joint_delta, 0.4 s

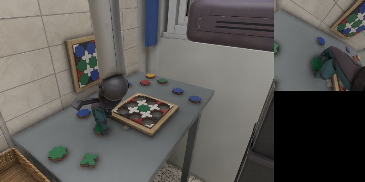R joints -32 86 9 99 56 -47 -2, 416 189 22, 0 0 -100, 93 -38 0, 34, tips 15 13 124, 15 81 125, 6 43 74, -10 40 66, -21 39 59. Torso joints 975. Base. Camera -7 540 449, 52 -71 -47, -81 -59 -1

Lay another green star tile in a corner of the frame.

R500506500495498500501479t500506500i500492500m500500500r500500499l500500500
